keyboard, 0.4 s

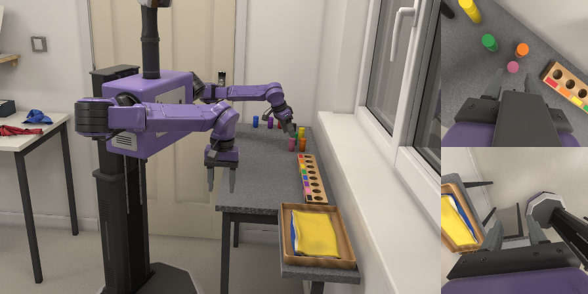R 15 543 1099, 1 100 0, -99 1 11, 50. L 329 615 1829, 41 90 14, 34 -1 -94, 48. Base. Camera 1515, 1 36 93, 100 -2 0

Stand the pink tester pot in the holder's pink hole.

L> w1
